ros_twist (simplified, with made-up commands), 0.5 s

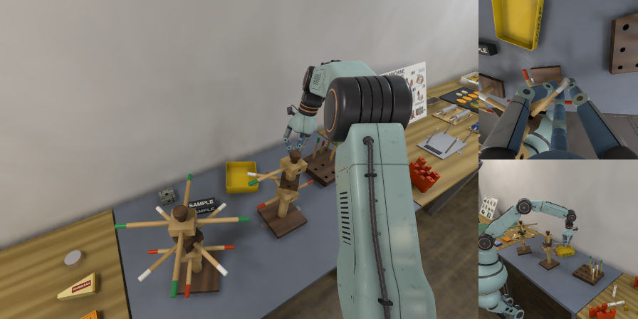R 496 -299 210, -3 18 -98, -62 -78 -12, 17, tips 0 -9 148, 14 16 156, -15 12 156. Base. Head -29 42. Camera 46 170 730, 65 -35 -67, -48 -88 0

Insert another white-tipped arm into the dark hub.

twist: {linear: {x: -0.012, y: 0.011, z: 0.001}, angular: {x: 0.01, y: 0.00, z: 0.00}}
gripper: {position: 0.002}
thumb: {thumb_x: 0.000, thumb_y: 0.000, thumb_z: 0.000}
index: {index_x: 0.000, index_y: 0.000, index_z: 0.000}
middle: {middle_x: 0.000, middle_y: 0.000, middle_z: 0.000}
cmd_vel: {linear: {x: 0.000, y: 0.000}, angular: {z: 0.000}}
head: {pan: 0.00, tilt: 0.00}
